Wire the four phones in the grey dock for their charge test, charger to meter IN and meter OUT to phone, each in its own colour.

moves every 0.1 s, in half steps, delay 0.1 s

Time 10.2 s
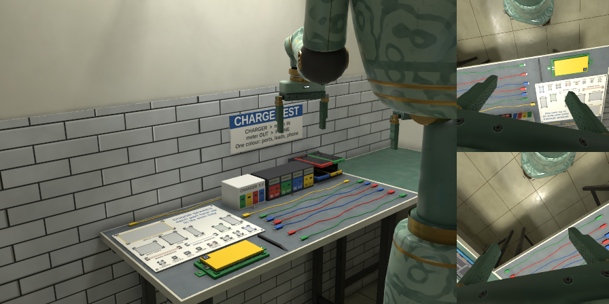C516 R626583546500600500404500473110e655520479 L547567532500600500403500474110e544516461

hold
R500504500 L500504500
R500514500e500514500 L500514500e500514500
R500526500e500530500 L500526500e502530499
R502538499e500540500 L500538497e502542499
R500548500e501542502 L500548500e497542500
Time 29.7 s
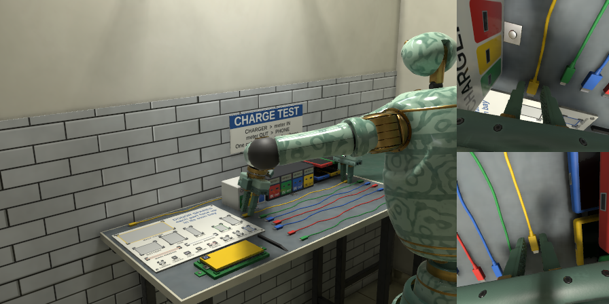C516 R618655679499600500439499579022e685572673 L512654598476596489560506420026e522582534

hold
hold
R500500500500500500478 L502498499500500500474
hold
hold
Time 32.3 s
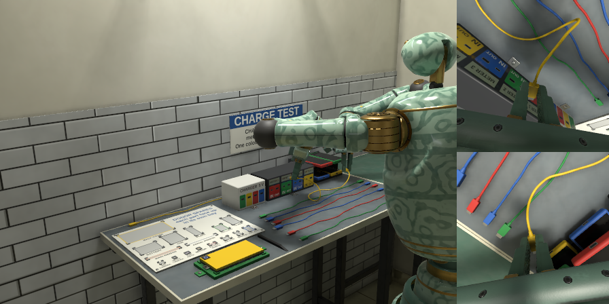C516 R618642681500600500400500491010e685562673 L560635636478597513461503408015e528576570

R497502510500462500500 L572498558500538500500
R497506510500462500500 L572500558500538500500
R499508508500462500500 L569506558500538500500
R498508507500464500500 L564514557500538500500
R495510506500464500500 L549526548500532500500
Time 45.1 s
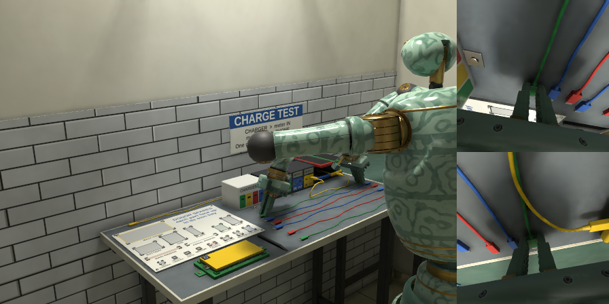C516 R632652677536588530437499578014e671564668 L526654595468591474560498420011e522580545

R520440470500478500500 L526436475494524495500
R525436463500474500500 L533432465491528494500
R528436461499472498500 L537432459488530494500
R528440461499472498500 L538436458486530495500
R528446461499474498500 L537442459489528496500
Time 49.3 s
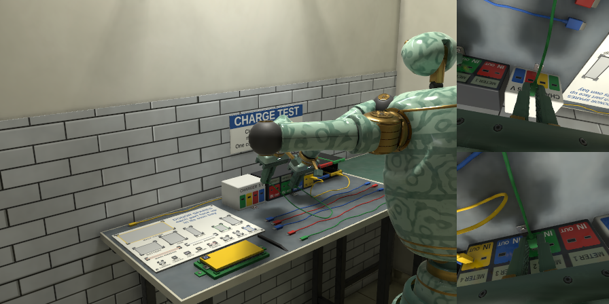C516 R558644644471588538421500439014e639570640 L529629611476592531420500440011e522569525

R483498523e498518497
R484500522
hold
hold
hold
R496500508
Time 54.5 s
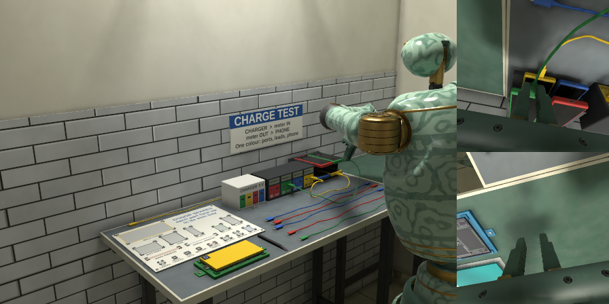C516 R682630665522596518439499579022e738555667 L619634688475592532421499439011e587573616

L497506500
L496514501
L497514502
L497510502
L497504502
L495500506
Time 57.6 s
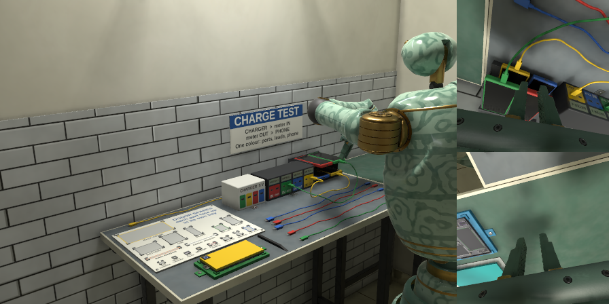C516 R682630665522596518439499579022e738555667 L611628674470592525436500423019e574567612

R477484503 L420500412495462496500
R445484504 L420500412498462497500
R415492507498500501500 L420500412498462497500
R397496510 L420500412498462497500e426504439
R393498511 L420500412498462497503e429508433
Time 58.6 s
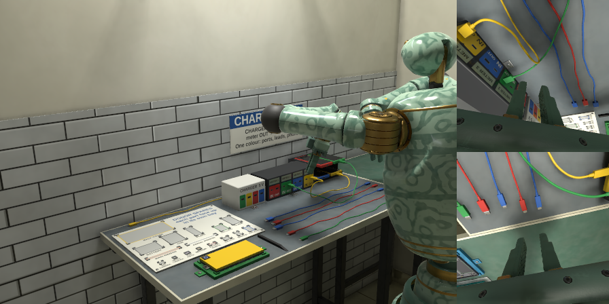C516 R643631670521596516439500579022e699555674 L568628628468595500498500400022e533567580

R484538502 L422500414498464497500e458510396
R498520501500500503500 L423500413500464497503
L423500413500462497500
R502500499 L425504414500462497500
R502500499 L426512416499464498491
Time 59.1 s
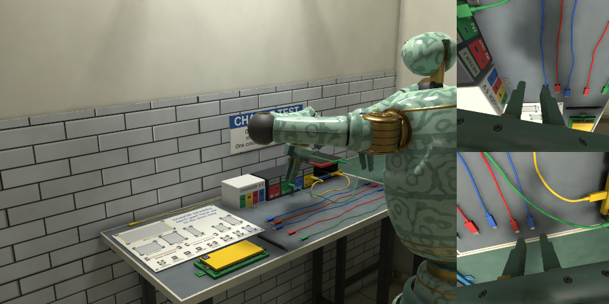C516 R637639671520597516439500579022e693561674 L547628606473596490532499405025e522569551

L433532425499466498500
L444548437500468497500
L465548461502476499510
L488538484500486500500
L499520498
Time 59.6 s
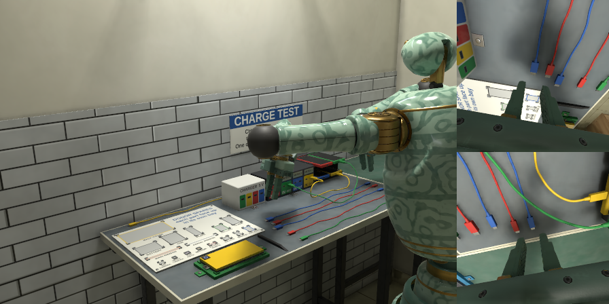C516 R637639671520597516439500579022e693561674 L531637588479596483558498419025e522573530

L501506502
L502500499500500500491
hold
hold
hold
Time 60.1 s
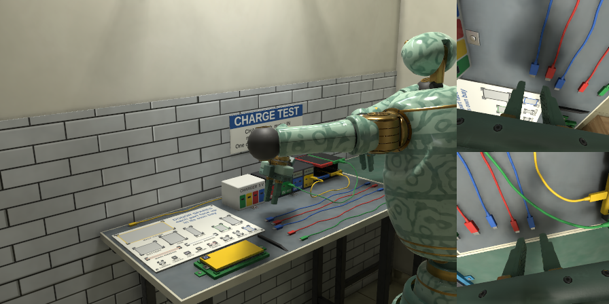C516 R637639671520597516439500579022e693561674 L531640588480596482560498420026e522574530

hold
R502512499 L500512500
R502530499 L501530502503500500500
R502552499500498500500 L501552502503498500500
R502564499 L500564500
R502554499 L500556500502498499500
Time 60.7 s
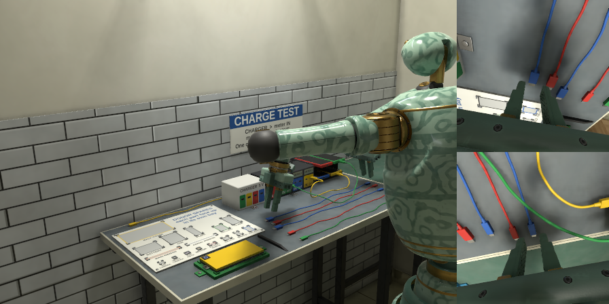C516 R637647671520597516438500579022e692565675 L531648588480596483561499421026e522576531

R502536499502500499500 L502536499
R502520499 L502518499
R500508500 L502508499
hold
R500504500
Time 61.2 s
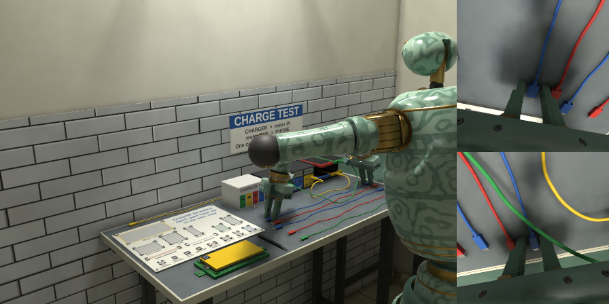C516 R637654671521596517438500579023e690570674 L531655588480597483561499421026e522579532

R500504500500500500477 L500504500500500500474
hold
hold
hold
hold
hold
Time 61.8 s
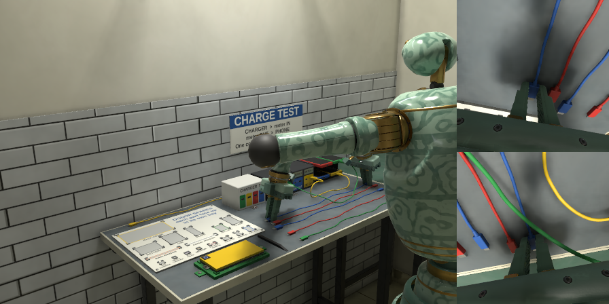C516 R637654670521596517438500579011e690570674 L531655588480597483562499421015e522579532

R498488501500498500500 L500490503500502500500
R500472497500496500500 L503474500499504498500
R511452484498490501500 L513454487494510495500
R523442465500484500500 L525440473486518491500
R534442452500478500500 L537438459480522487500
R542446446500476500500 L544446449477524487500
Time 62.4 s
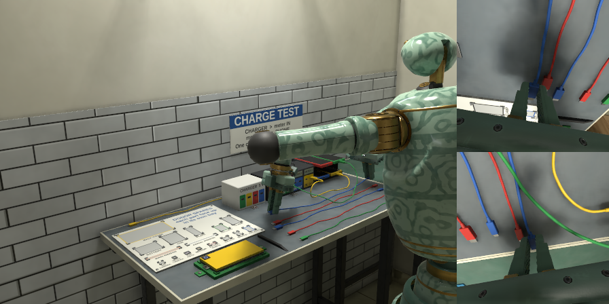C516 R639647668519597517434500575011e693564675 L533648587482596481557495418015e522576530

R545450440499476498500 L549452445477524487500
R547452436499476498500 L549454442476524488500
R545456440499478498500 L548456444477522490500
R542462446499480498500 L544458449478520491500
R533470457499484498500 L534468462482516493500
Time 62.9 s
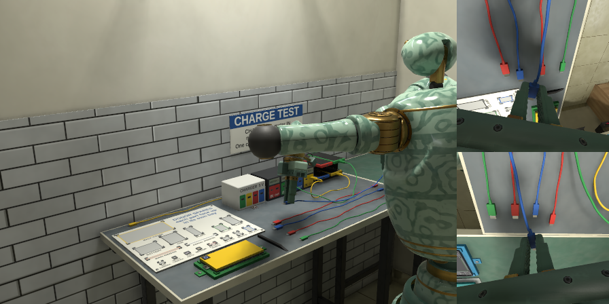C516 R650632651514597522418499557010e701554674 L546633572486593465534471410015e522571527

R521480471499490498500 L521482479489512496500
R503488490499490498500 L514492502496510498500
R486496505500486500500 L512498526501512502500
R469500519500478500500 L516502553506522501500
R455500527500470500500 L520506575510530500500
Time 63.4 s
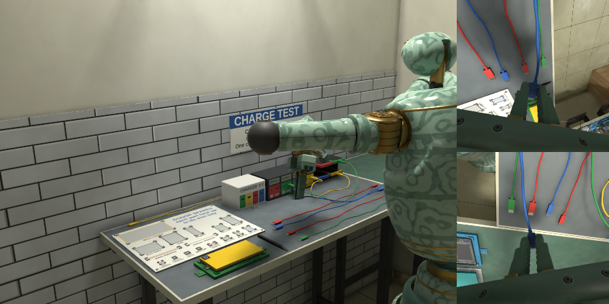C516 R654627645512597523411500546010e702550673 L551629569483590459521463410015e522569531

R447498530500466500500 L523506586511534502500
R446498531501464502500 L522506589513534500500
R446498531501464502500 L524506590514536499500
R446498531501464502500 L524506590514536499500
R446498531500462500500 L524506590513536497500
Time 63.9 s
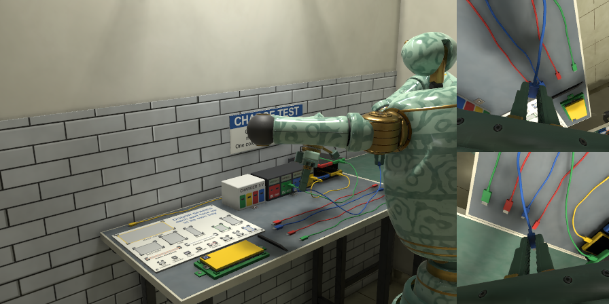C516 R640627654505596526401500516010e697548672 L558631591473593475493472404015e523569553

R449500532500462500500 L524506590513536497500
R447500530501464502500 L524504590513536497500
R446498531501464502500 L524504590512536496500
R446498531500464500500 L524506590512536496500
R447500530500464500500 L522506589512536496500
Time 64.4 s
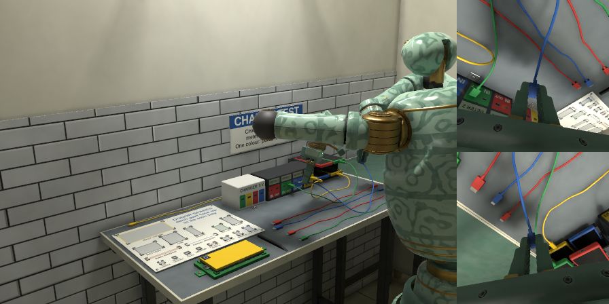C516 R626627663496596526402500482010e691548671 L564632615471595494461483410015e528569570

R447504530500462503500 L522506591512538493500
R447508530500462503500 L521508590511538492500
R451514528501464502500 L520514588511536492500
R458522524501468502500 L514522585510534493500
R475524514500476500500 L508532567508530494500
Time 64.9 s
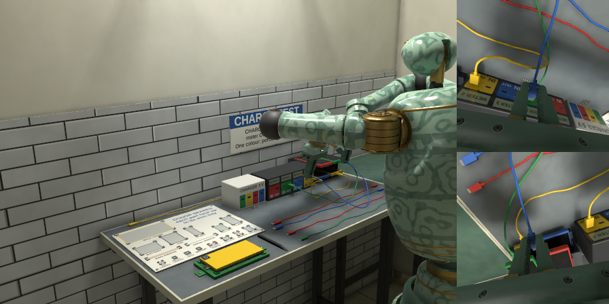C516 R612629671487597523414500450010e686552671 L571635639478597512432494427015e534572580

R491520504500486500500 L502536546508524494500
R497510500 L498526524
R502504499 L496514508
hold
R502500499500500500500
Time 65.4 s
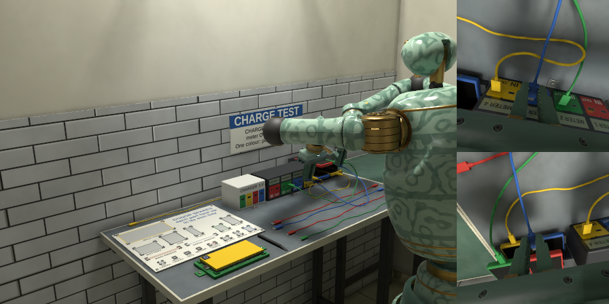C516 R608634674484596521421500439010e684555671 L572643650485597520420500439015e536577584

hold
L500500497500502500500
R502498499
hold
L500500500
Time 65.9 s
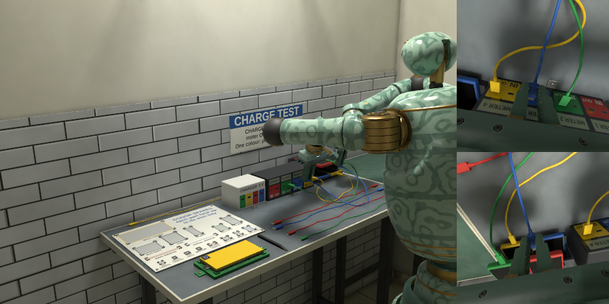C516 R608634674484596521421500439010e684555671 L572643650485597520420500440015e536578583

L498506501
L497514502
L495514504
L495510504
L496506505
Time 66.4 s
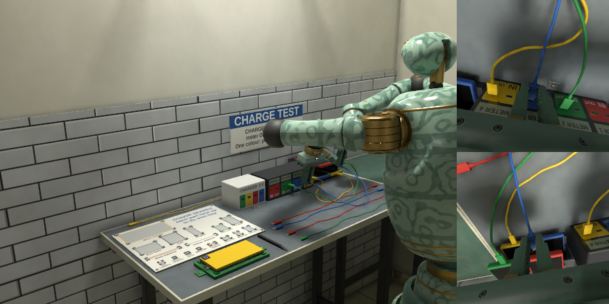C516 R608634674484596521421500439010e684555671 L571646651485597520420500440015e536579583

L495502506
L492498509
L490498513
L486498518e504508505
L481498522
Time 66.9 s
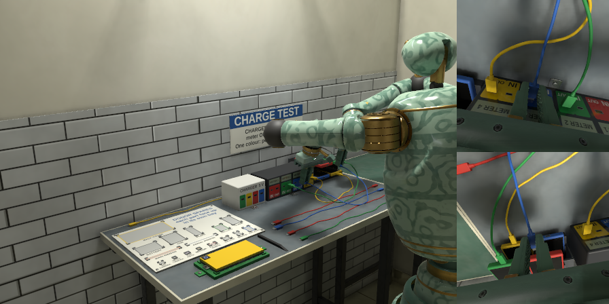C516 R608634673484596521421500439010e684555671 L570646653486597519420500440015e537579584

L483500521
hold
hold
hold
L495498506
L500498500
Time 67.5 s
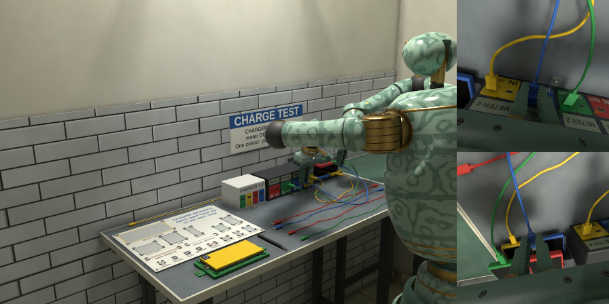C516 R608634673484596521421500439010e684555671 L569646654487598518420500440015e537580585

L502498499
L500498500501500502510
L500498500501500502505
hold
hold
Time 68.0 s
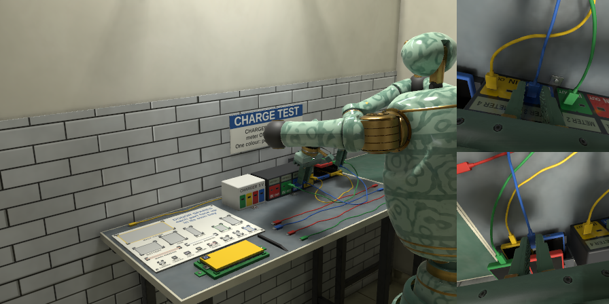C516 R608634674484596521421500439010e684555672 L569646654485597519420500440020e537580585

L500498497
L502494496
L505486494500498500500
L512470483500490500500
L517458472500482500500
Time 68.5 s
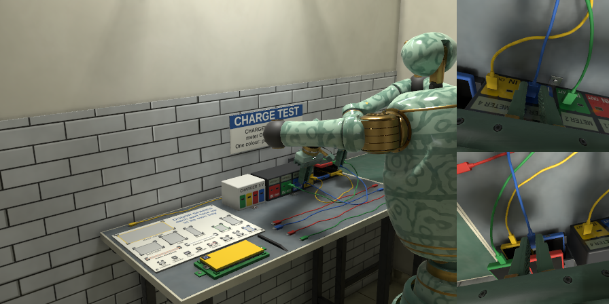C516 R608634674484596521421500439010e684555672 L569645653485597520420500440020e537579584

L507458457500472500500
L492466443500466500500
L480480437500462500500
L473488435500462500503
L470494435498462501500
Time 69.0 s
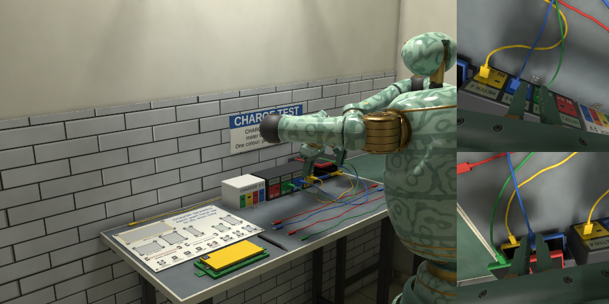C516 R608634674484596521421500439010e684555672 L569636641480597516439500421020e533574579

R499500498 L467498434498460501500
R486514495 L467500434500460500500
R473532491 L467500434500462500500
R464548492 L466500435498462501500
R463552498501498502500 L467500437498462501500
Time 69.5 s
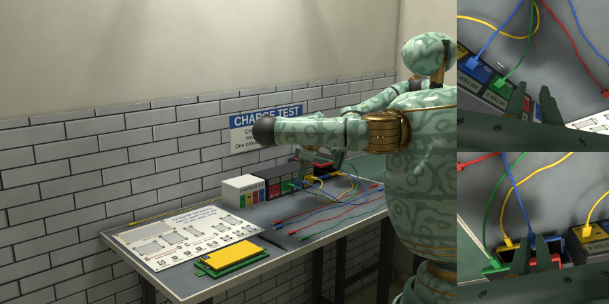C516 R606636673484597521421500439010e680558671 L561635626476597509468500405023e526573566

R474538502 L468498439498462501500
R488520504 L467498437498462501500
L467498437498460501500
L469500436498462501503
L467500437498462501500
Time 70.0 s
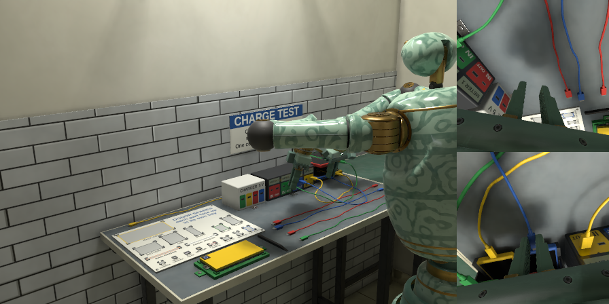C516 R599646673484596521421500439010e674564670 L551635607473596497507499400023e522573551

L467500437498462501500
L467500437500462500500
L467502437500462500500
L467508437498462501500
L471514442498464501500
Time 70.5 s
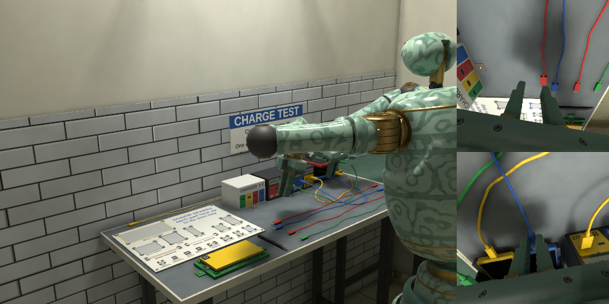C516 R599646673483596521421500439010e674564670 L541635591476596488542499409026e521573534

L481520459498472501500
L490522477498482501500
L497514492
L499504498
hold
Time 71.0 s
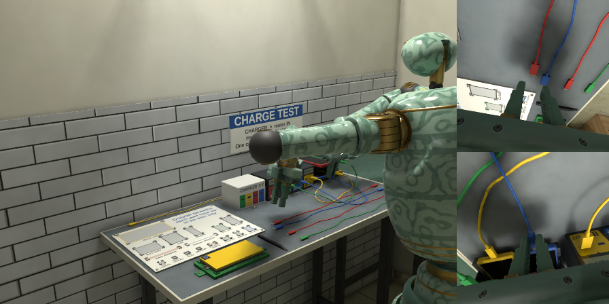C516 R600646673484596521421500439010e674564670 L536640581478596481560498420026e522575525

hold
R498506501
R497514502
R497514502
R497510502
R498504504
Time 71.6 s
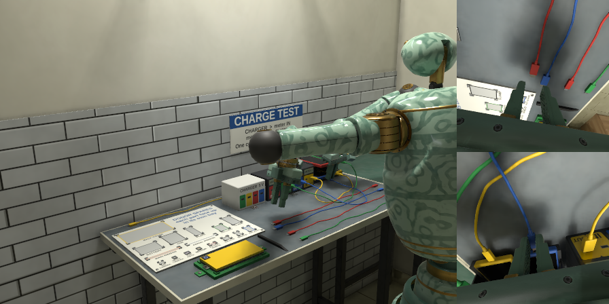C516 R599648674484596521421500439010e674566669 L536640581478596482560498420026e522575525

R496500505
R493498510
R490500513
R488498514
R486496518
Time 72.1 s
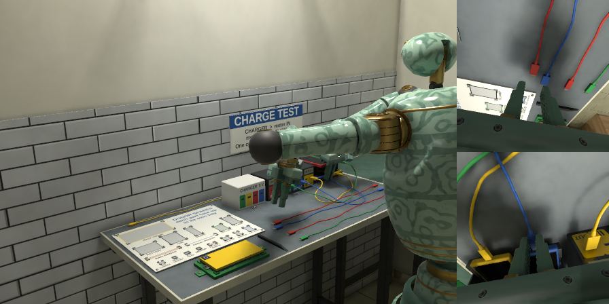C516 R597649676484597521421500439010e672567669 L536640581478596482560499420026e522575525

hold
hold
R493498510505500504500
R496498505
hold
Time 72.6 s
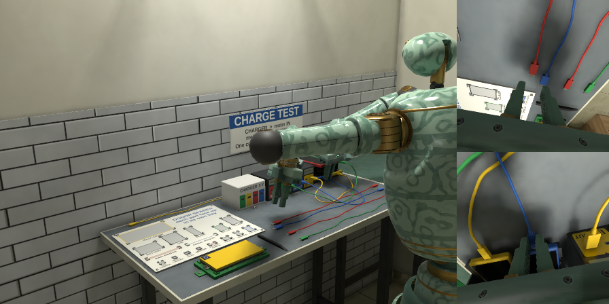C516 R597649676485597520421500439010e671567668 L537640581478596482560499420026e522575525

hold
R495498504
hold
R496496505500500500500
R496496505491500492500
R496494505481500485500
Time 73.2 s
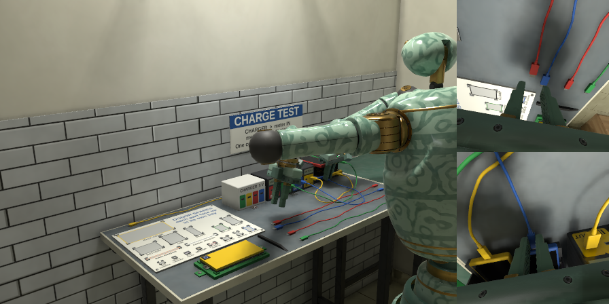C516 R597649676485597520421500439010e672567669 L536640581478596482560499420026e522575525

R495494504486500488500
hold
R497498502
R498498504
R493498510501500502500
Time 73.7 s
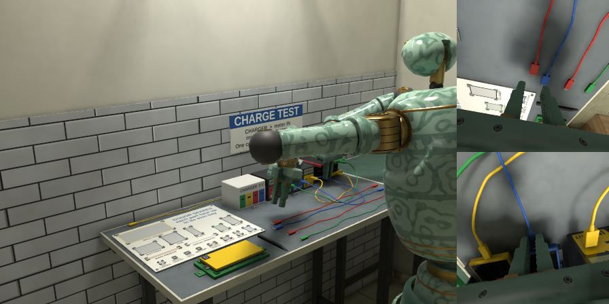C516 R597649676494599510421501439010e668568667 L537640581478596482560499420026e522575525

R488496517
hold
hold
R495498506
R497498502
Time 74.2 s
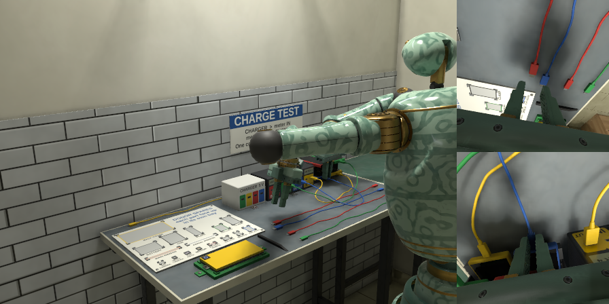C516 R597648677495599508421501439010e667569666 L537640581478596482560499420026e522575525

R498498501
hold
hold
R498498501501500502510
R499498498501500502505
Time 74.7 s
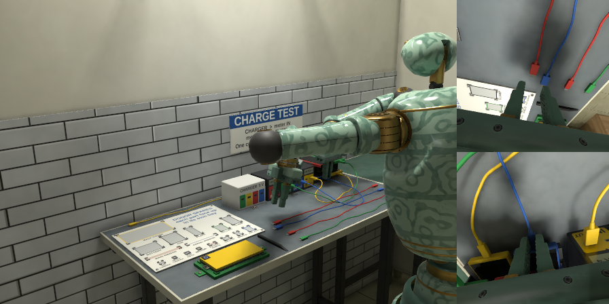C516 R597648677494599510421501439010e668568667 L536640581478596482560499420026e522575525

hold
hold
R502494499
R503488498
R507472492501508502500
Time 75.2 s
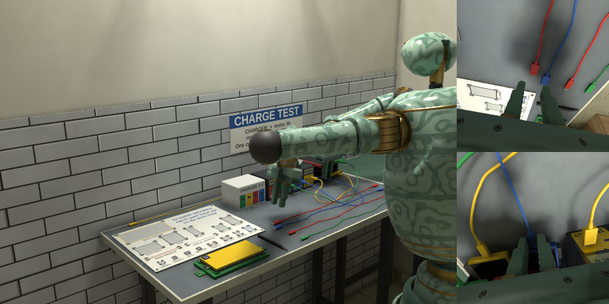C516 R596648676493599510421501439015e668568667 L536640581478596482560498420026e522575525

R513458487501518502500
R516452485501528502500
R518454484501534502500
R523456485504538502500
R531460484504538502503e522472506
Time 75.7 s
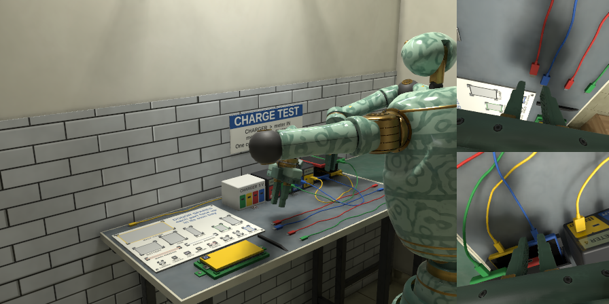C516 R600638673494599513411500455015e672560668 L536640581478596482560498420026e522575525

R536464485503538500500e526480508
R540470487503538500500e528478507
R544476489503538500500
R547482489503538500500
R550488490503538500500
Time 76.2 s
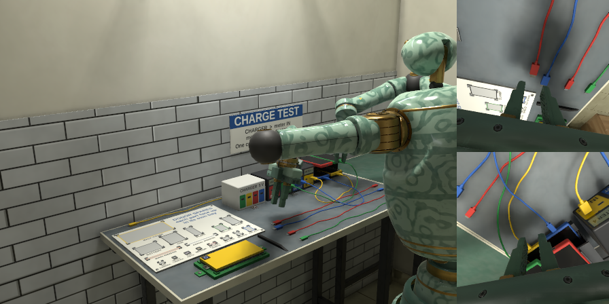C516 R609629670498598518401500490018e679553669 L536640581478596482560498420026e522574525

R551492491504538499500
R553496490503538498500
R551498491502538499500
R551500491503538500500
R551502491504538499503
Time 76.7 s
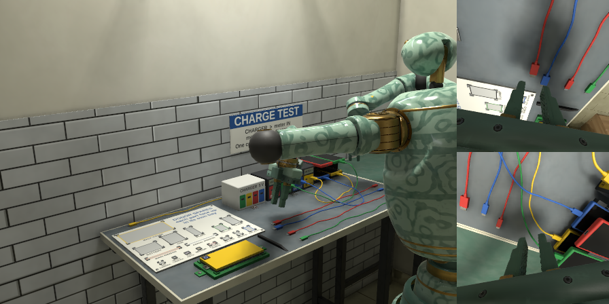C516 R623627667505598521403499526018e687550671 L536640581478596482560498420026e522575525

R552506493503538498500
R552510493503538498500
R548518494503538498500
R544524494502538496500
R535532493502538496500
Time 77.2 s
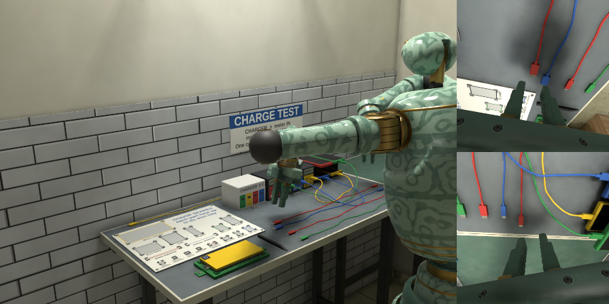C516 R637630665513597521419499558021e694551673 L536640581478596482560498420026e522575525

R526536495503536498500
R515534496502526499500
R506526498502514499500
R502514499500506500500
R500502500500502500500
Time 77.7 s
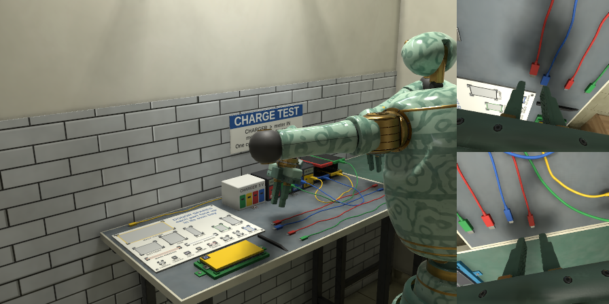C516 R643639664521596518437499578021e695557674 L536640581478596482560498420026e522575525

hold
hold
R499514498 L500512500
R500530500 L500530500502498499500
R502552499498502501500 L500552500503498498500
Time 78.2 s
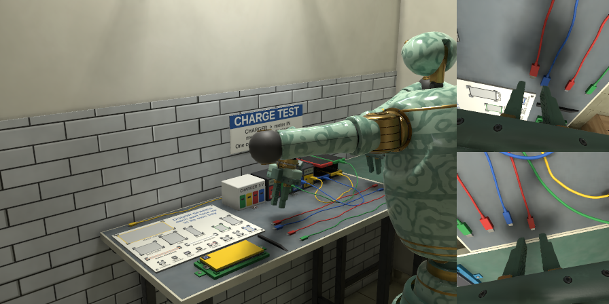C516 R642641664521596517438499578021e694558674 L536642581478596482560498420026e522575525

R502564499 L502564499503500498500
R502556499 L502556499503500498500
R500538500 L502538499
R500520500 L500520500
R502508499 L500508500
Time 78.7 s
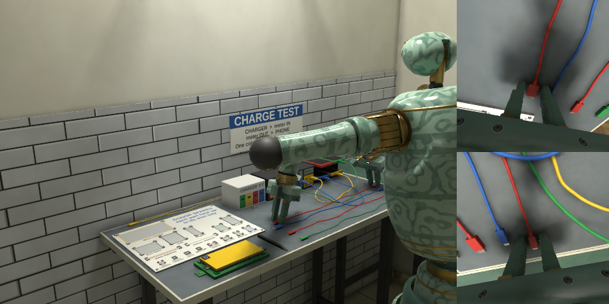C516 R642654664521596517439500579021e692567675 L536655581480597483561499421026e523579526

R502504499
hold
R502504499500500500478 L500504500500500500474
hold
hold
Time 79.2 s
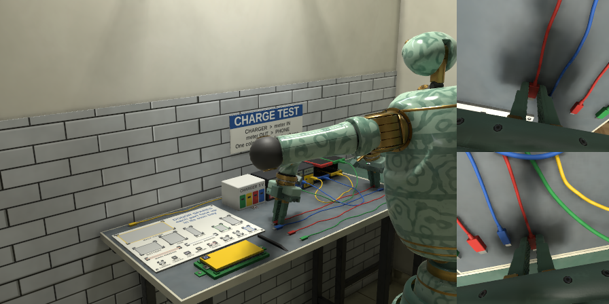C516 R643654663521596516439500579011e692568675 L537655581480597483561499421015e523580526

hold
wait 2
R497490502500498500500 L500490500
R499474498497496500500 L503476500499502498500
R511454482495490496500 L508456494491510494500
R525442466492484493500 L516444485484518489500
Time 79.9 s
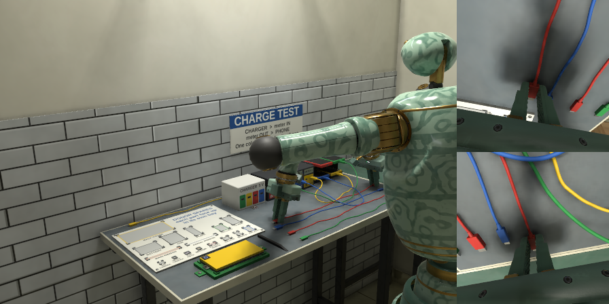C516 R642652663521597516437501578010e692566675 L537653582481597483560498420015e523579526

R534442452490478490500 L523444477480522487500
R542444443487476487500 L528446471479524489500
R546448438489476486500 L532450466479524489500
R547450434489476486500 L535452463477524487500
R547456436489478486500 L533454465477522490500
